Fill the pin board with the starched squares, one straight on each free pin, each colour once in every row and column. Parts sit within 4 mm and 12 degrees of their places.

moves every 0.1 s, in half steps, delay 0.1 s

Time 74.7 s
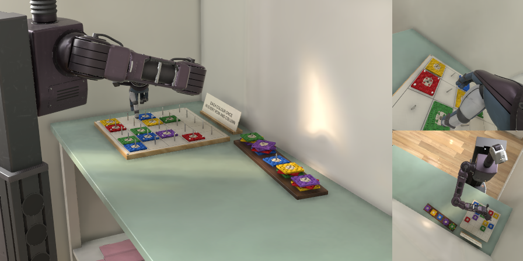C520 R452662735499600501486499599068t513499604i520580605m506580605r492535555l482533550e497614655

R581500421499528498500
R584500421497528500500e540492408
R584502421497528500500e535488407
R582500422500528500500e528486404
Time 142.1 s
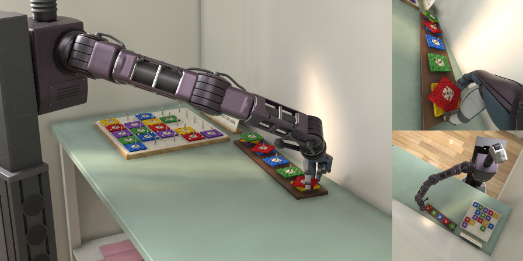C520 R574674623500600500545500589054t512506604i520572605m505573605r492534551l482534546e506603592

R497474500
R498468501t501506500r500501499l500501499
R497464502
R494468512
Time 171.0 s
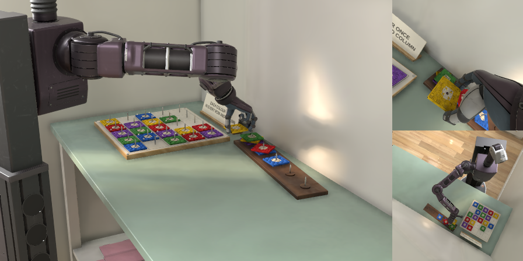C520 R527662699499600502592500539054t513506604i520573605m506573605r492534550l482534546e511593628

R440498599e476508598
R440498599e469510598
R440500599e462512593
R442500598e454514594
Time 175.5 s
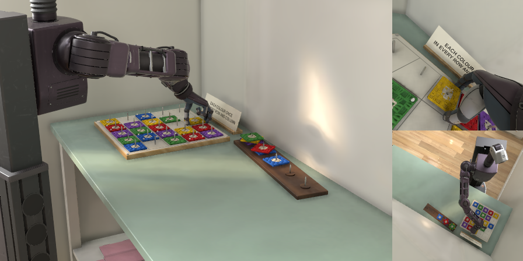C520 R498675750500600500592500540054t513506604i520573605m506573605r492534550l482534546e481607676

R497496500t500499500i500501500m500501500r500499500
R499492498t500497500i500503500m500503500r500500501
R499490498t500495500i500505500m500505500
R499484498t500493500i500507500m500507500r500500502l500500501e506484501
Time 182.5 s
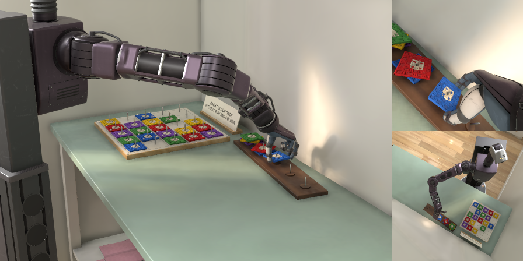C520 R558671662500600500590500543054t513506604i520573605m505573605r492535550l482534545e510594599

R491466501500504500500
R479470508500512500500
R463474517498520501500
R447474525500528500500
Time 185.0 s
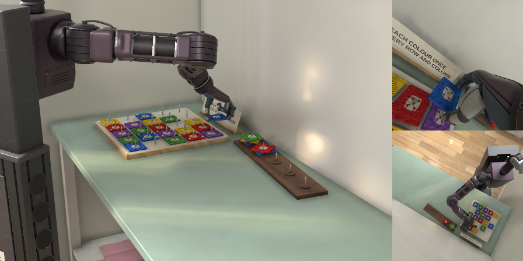C520 R509664739500600499595500532054t513506604i520573605m505573605r492535550l482534545e496593674

R499496496502500499500 B517538538
B512527528
B507515515
R501500494
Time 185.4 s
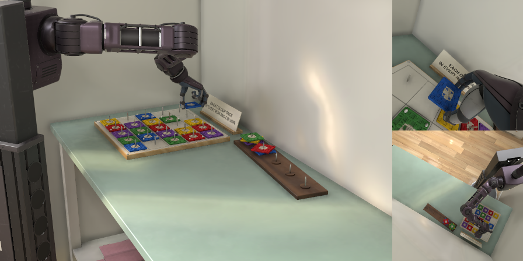C520 R492664765500600500591500541054t513506604i520573605m505573605r492535550l482534545e487593695

R501500494
hold
hold
hold
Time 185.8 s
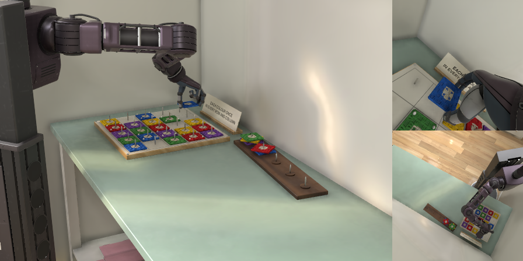C520 R492664765500600500591500541054t513506604i520573605m505573605r492535550l482534545e487593695

hold
hold
hold
R496506498500498500500
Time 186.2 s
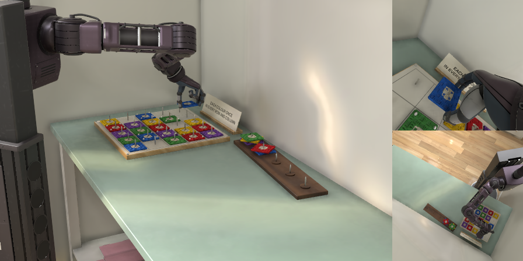C520 R492664765500600500591500541054t513506604i520573605m505573605r492535550l482534545e487593695

R493512497
R493514497500498500500
R496510498
R497508500
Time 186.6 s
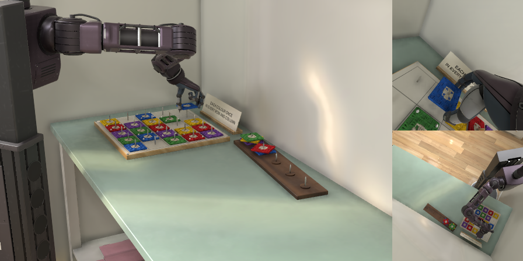C520 R491667765500600500591500542054t513506604i520573605m505573605r492535550l482534545e487594695

R497508500
R497508500
R497508500
R498508501
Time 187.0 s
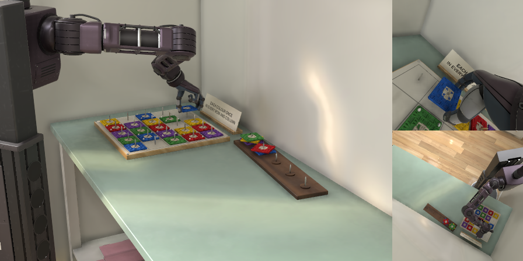C520 R491669765500600500591500542054t513506604i520573605m505573605r492535550l482534545e486595696

R498508501
hold
hold
hold
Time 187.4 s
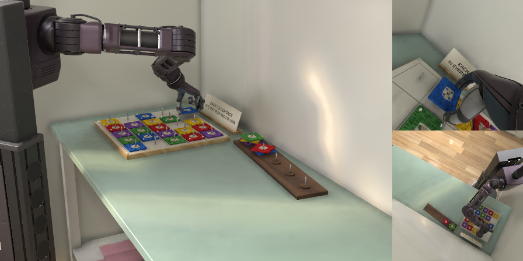C520 R491670765500600500591500542054t513506604i520573605m505573605r492535550l482534545e486596696

R497508500
R497516500
R499516498
R499508498
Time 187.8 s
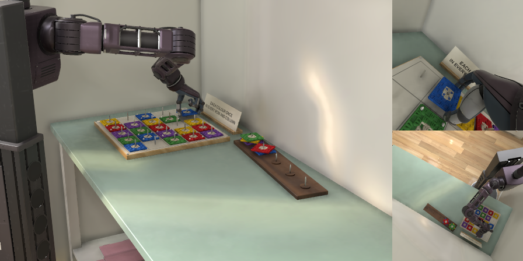C520 R491673765500600500591500542054t513506604i520573605m505573605r492535550l482534545e486597697

hold
R497500500
hold
hold
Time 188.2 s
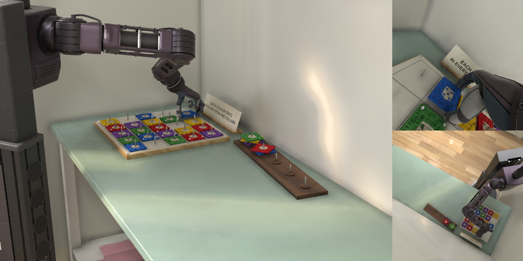C520 R491673765500600500591500542054t513506604i520573605m505573605r492535550l482534545e486598697

Rt500505500i500497500m500498500
R497496500t500502500i500499500m500499500
R497492500t500499500i500501500m500501500
R497488500t500497500i500503500m500503500
R499484498t500495500i500505500m500505500
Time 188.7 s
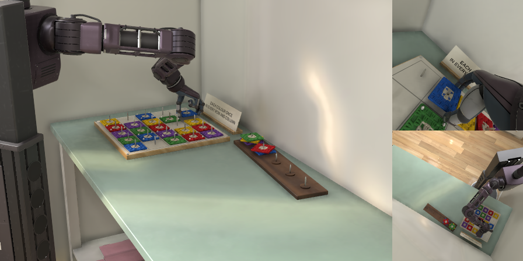C520 R491672765500600500591500542057t513504604i520574605m505574605r492535550l482534545e486597696

R500478500t500494500i500507500m500506500r500500502l500499502
R498470501i500505500m500504500r500499504l500499503
R499464498t500498500i500502500l500499503
R510468483l500499503
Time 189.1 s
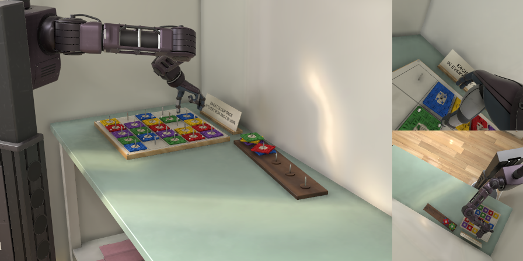C520 R491667765500600500591500542069t513498604i520580605m505580605r492534553l482533548e487595695

R527476466r500500502l500500501e508482460
R545482446500502500500l500500501e509484440
R559484431e507486424
R570490419500502500500e504488412
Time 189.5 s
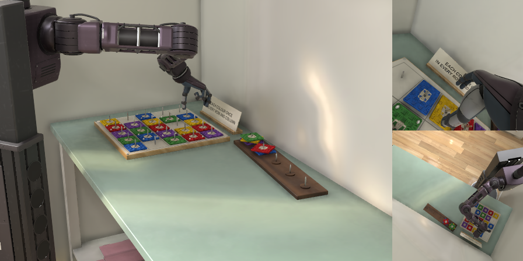C520 R500662755500600500591500542069t512499604i520580605m505580605r492534555l482533549e488592683

R575494413500502500500l501500501
R577498411500504500500
R577500411
R577498411499504498500
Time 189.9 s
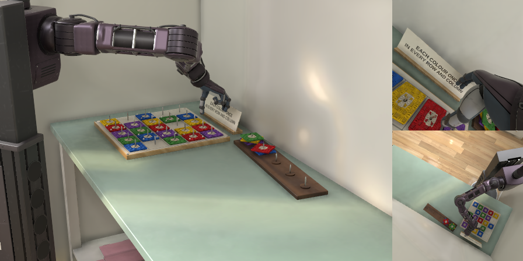C520 R516662736500600500592500540069t512499604i520580605m505580605r492534555l483533550e487590665

R575498413
R577500414
R575504415500504500500
R568508420
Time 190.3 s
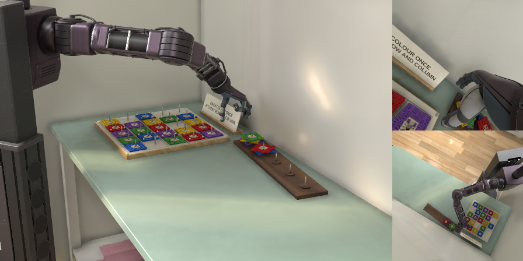C520 R532662718500600500593500538069t512499604i520580605m505580605r492534555l483533550e484590653

R559510431
R546512448500502497500
R532514465
R516512481
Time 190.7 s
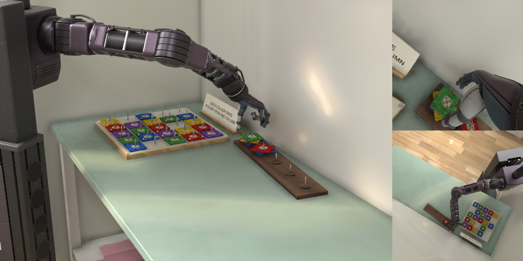C520 R542665706501600500593499537069t512499604i520580605m505580605r492534555l483533550e483590651

R506508491
R500504497
hold
R498498501
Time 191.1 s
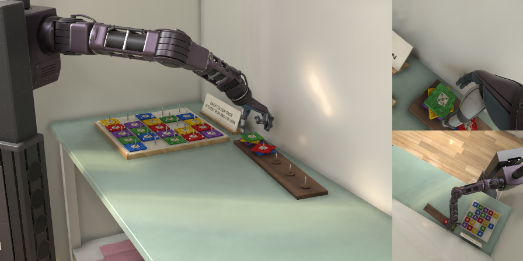C520 R544666704501600500593499537069t512499604i520580605m505580605r492534555l483533550e483590651

hold
R498498501500502500500
R498502497500504500500
R497510495500506500500
R497522495
R496530498
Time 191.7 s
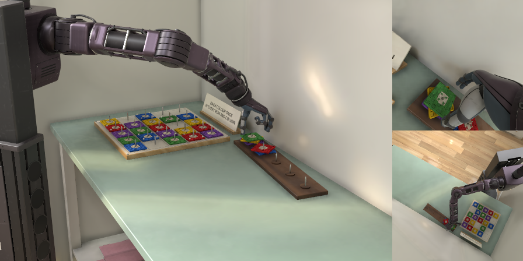C520 R543668704501600500594499534069t512499604i520580605m505580605r492534555l483533550e483590652

R497526500498500501500
R498514501
R498506501
hold
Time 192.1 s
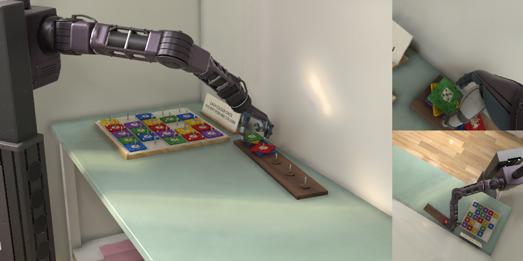C520 R543673704500600500594500534069t512499604i520580605m505580605r492534555l483533550e484591654

hold
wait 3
R497498502
hold
hold
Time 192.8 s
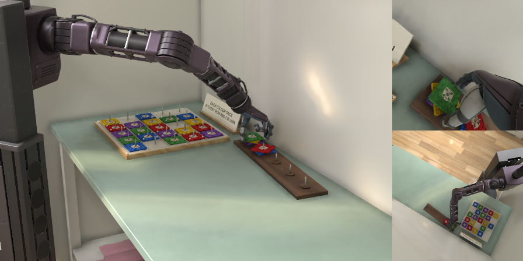C520 R543673704500600500594500534069t512499604i520580605m505580605r492534555l483533550e484591654

hold
Rt500506500i500495500m500495500
hold
Rt500506500i500495500m500495500
Rt500505500i500495500m500495500
Rt500505500i500495500m500495500
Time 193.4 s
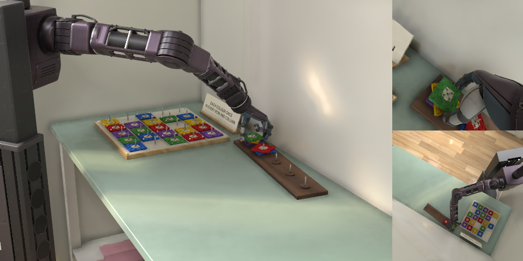C520 R543673704500600500594500534058t513504604i520575605m505575605r492534555l483533550e484591654

Rt500501500i500495500m500498500
Rt500503500i500499500
Rt500508500i500498500m500498500r499500498l500500498
hold
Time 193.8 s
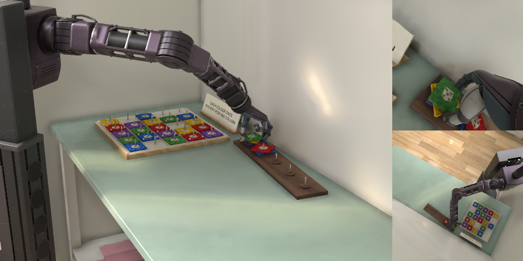C520 R543673704500600500594500534055t513505604i520572605m505573605r492534555l483533550e484591654

Ri500497500m500497500r500500497l500500498
Rl500500498
Rm500496499r500500498
Rr500500498l500500498
R498496501
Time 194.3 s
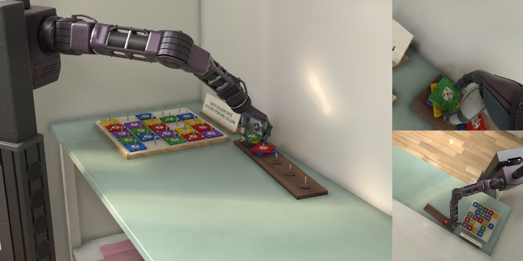C520 R543673704500600500594500534054t512506604i520572605m505573605r492534552l482533547e484591654

R498490501
R498482501
R498474501t501507500m500497500r500501499l500501499
R498472501
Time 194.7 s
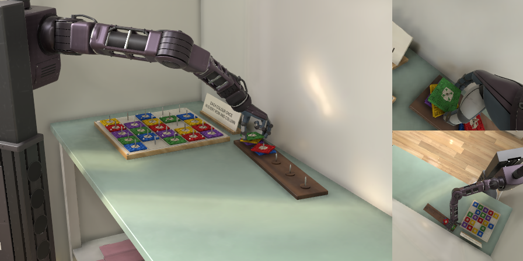C520 R543670704500600500594500534054t512505604i520572605m505573605r492534551l482533546e483590652

R497476500
R490478507
R474480518
R455480537
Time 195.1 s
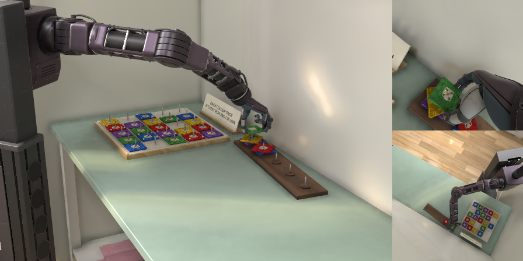C520 R542665705500600500594500534055t513505604i520572605m505573605r492535550l482534545e482589650

R438480551500498500500
R428484561
R420492571500498500500
R418498578
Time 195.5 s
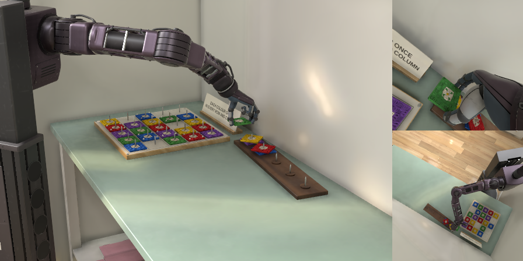C520 R530662715500600500594500534055t513505604i520572605m505573605r492535550l482534545e483589652

R420500581500498500500
R423500581500496500500e519502558
R426500582e518502571
R428498585501498502500e515500577
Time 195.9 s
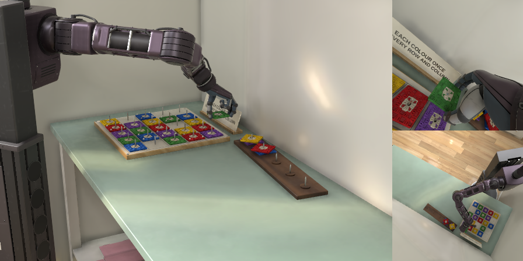C520 R514662732501600500593500536055t513505604i520572605m505573605r492535550l482534545e487590664

R430500588
R431500590500498500500
R436500589500496500500
R436500594
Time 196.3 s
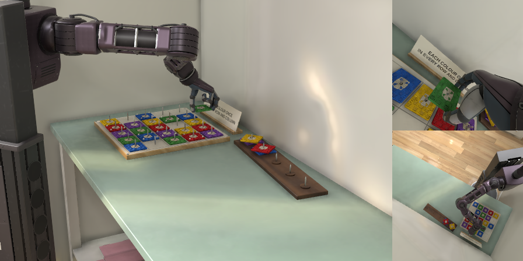C520 R500662751500600500593500537055t513505604i520572605m505573605r492535550l482534545e488592683

R442502595e487506602
R447506591500498500500e480508600
R454508584e476510588
R465512564e479510564
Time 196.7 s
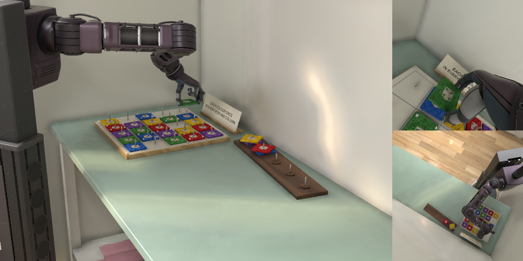C520 R489663770500600500592500539055t513505604i520572605m505573605r492535550l482534545e485593703

R475512547
R483512532502498499500
R490510517
R495506506
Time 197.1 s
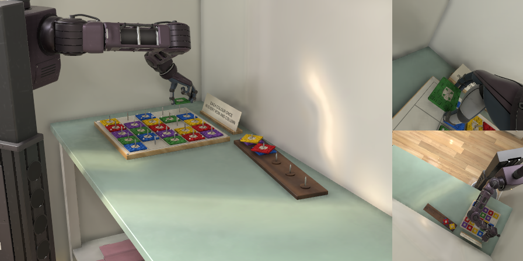C520 R484666780500600500592500539055t513505604i520572605m505573605r492535550l482534545e482596711

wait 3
R497498500
hold
hold
R498500497
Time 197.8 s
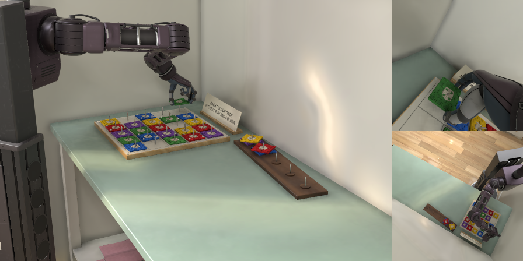C520 R484667780500600500592500540055t513505604i520572605m505573605r492535550l482534545e482596711

R498504497
R498506497
R497508500
R497508500
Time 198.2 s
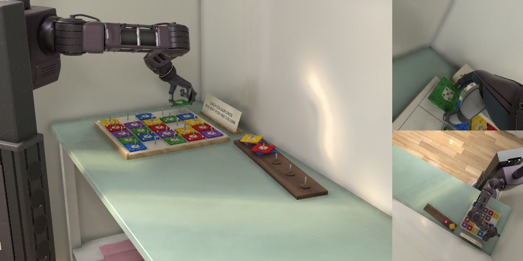C520 R484668780500600500592500540055t513505604i520572605m505573605r492535550l482534545e481597711

R497508500
R497508500
hold
hold
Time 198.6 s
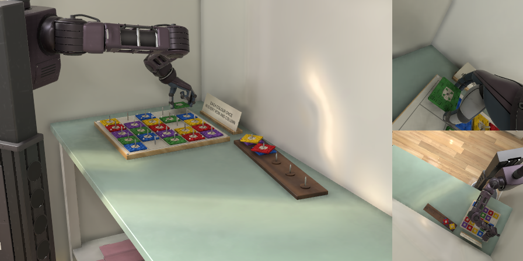C520 R484670780500600500592500540055t513505604i520572605m505573605r492535550l482534545e481598711

hold
R497506500
R499514498
R500520500
R500518500
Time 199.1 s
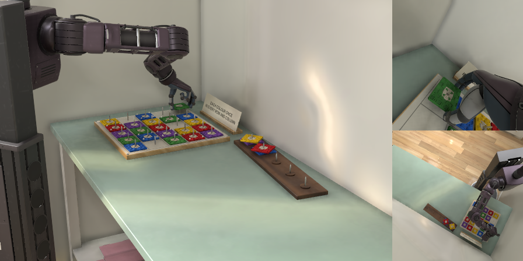C520 R484672780500600500592500540055t513505604i520572605m505573605r492535550l482534545e481599712

R497514500
R497508500
hold
hold
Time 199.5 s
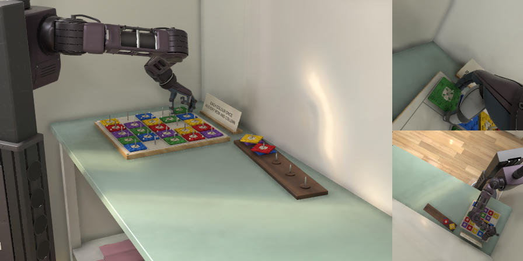C520 R484675780500600500592500540055t513505604i520572605m505573605r492535550l482534545e480600712

hold
hold
hold
R498498497
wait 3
Rt500504500i500498500m500498500
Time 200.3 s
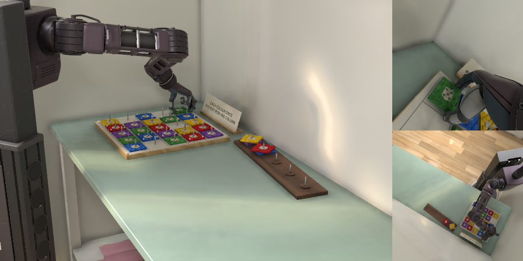C520 R484675780500600500592500540055t513505604i520572605m505573605r492535550l482534545e480600712

R497496500t499500500i500500501m500499500
R497492500t500498500i500502500m500502500
R497488500t500496500i500504500m500505500
R499484498t500493500i500507500m500508500r500500501l500500501
R499478498t500495500i500506500m500505500r500500502
